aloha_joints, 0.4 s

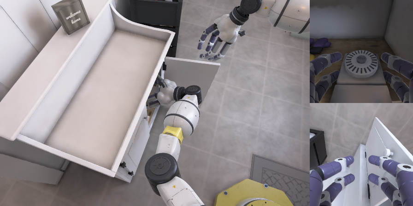R joints 93 15 -95 49 -72 66 49, 996 -93 563, 14 38 -91, -94 33 0, 39, tips 29 -32 234, 29 32 234, -29 32 234, -29 -33 234. L joints 65 13 -88 61 0 -88 -162, 1009 319 403, 67 64 -39, 69 -72 -1, 110, tips 29 68 234, 29 -67 234, -29 -74 234, -29 74 234. Torso joints 313. Camera 419 487 1432, 41 -18 -89, -42 -91 -1
[1.143, 0.223, -1.542, 1.070, 0.005, -1.540, -2.836, 0.54, 0.029, 0.068, 0.234, 0.029, -0.067, 0.234, -0.029, -0.074, 0.234, -0.029, 0.074, 0.234, 1.616, 0.263, -1.657, 0.853, -1.263, 1.153, 0.862, 0.19, 0.029, -0.032, 0.234, 0.029, 0.032, 0.234, -0.029, 0.032, 0.234, -0.029, -0.033, 0.234, 0.313]

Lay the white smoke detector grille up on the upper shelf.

[1.169, 0.223, -1.529, 0.911, 0.020, -1.362, -2.866, 0.54, 0.029, 0.067, 0.234, 0.029, -0.068, 0.234, -0.029, -0.019, 0.224, -0.029, 0.019, 0.224, 1.616, 0.263, -1.657, 0.854, -1.262, 1.153, 0.862, 0.20, 0.029, -0.033, 0.234, 0.029, 0.033, 0.235, -0.029, 0.033, 0.235, -0.029, -0.032, 0.235, 0.313]
